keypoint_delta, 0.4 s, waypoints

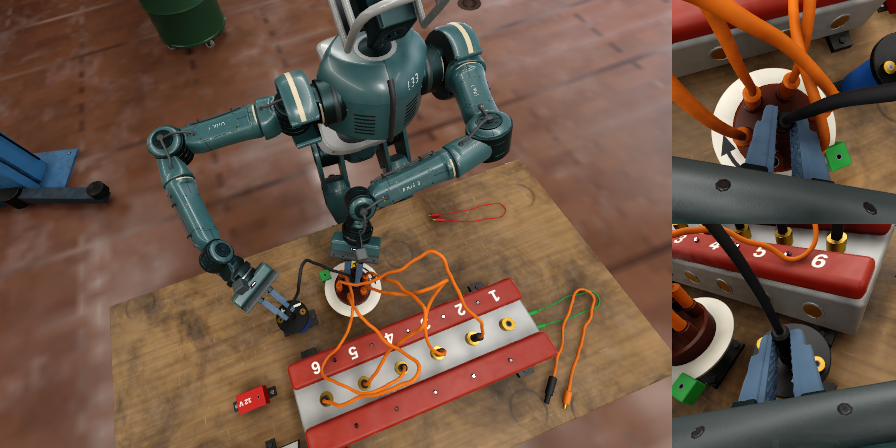R -173 763 135, 69 52 -50, -58 -1 -81, 13. L -12 760 208, -11 81 -58, -98 0 18, 13. Base. Camera 1711, -6 90 43, 100 7 0

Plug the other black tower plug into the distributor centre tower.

R499502499509502515491502490 L500502499485501502515501496 B500500500
